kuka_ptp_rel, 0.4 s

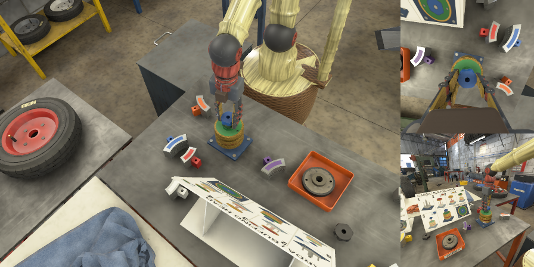R joints -9 -8 23 101 -1 63 -2, 489 75 149, 2 -1 -100, 20 -98 1, 43. Torso joints 32. Camera 961 457 935, -38 -44 -81, -62 77 -12

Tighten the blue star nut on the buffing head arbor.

PTP_REL {A1 0.01, A2 0.02, A3 0.03, A4 -0.05, A5 0.14, A6 -0.08, A7 46.42}
GRIP(34.4)
